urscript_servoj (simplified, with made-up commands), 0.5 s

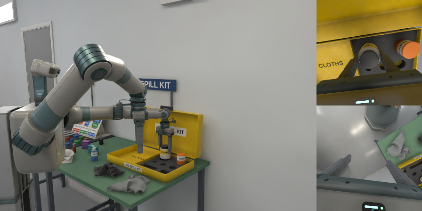R joints 140 26 -129 115 -51 66 -116, 505 -133 322, 0 0 -100, 0 100 0, 128. L joints 81 46 -81 68 83 -89 62, 719 431 96, 0 0 -100, 64 -77 0, 70. Torso joints 735. Base. Camera 436 -1297 697, 13 98 -16, 99 -14 -1
right: servoj([2.4485, 0.4601, -2.2442, 2.0000, -0.8969, 1.1517, -2.0219])
right: rq_move(0)
left: servoj([1.4102, 0.7981, -1.4158, 1.1834, 1.4509, -1.5608, 1.0763])
left: rq_move(115)
set_torso([0.735])
set_base([0.000, 0.000, 0.0000])

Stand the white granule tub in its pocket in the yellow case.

left: servoj([1.3944, 0.8019, -1.4155, 1.1861, 1.4454, -1.5465, 1.0754])
left: rq_move(124)
set_base([0.000, 0.000, 0.0002])
